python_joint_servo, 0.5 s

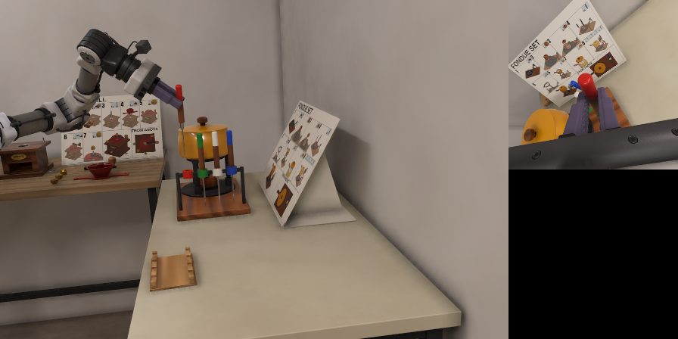R joints -61 89 57 124 119 92 -31, 767 29 324, 79 3 -62, -24 -91 -34, 14. Torso joints 611. Base. Camera 810 -1151 445, 11 96 -25, 99 -13 -6
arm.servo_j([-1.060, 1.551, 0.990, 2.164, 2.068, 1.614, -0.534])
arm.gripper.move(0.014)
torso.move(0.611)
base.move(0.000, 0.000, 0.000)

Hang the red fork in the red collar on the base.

arm.servo_j([-1.169, 1.388, 0.936, 2.169, 2.131, 1.580, -0.767])
arm.gripper.move(0.007)
